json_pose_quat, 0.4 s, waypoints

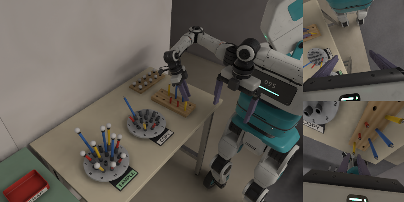R 222 -366 130, -20 36 -91, -88 -48 1, 30. L 372 -29 356, 0 0 -100, 0 100 0, 128. Base. Camera 1049 285 988, -50 -57 -65, -75 66 0
{"right": {"position": [0.222, -0.366, 0.130], "rotation": [0.105, -0.840, 0.499, 0.184], "gripper": 0.030}, "left": {"position": [0.372, -0.029, 0.356], "rotation": [0.000, 0.000, -1.000, 0.000], "gripper": 0.128}, "base": [0.000, 0.000, 0.000]}

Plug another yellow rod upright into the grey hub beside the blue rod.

{"right": {"position": [0.222, -0.366, 0.080], "rotation": [0.106, -0.840, 0.500, 0.181]}}
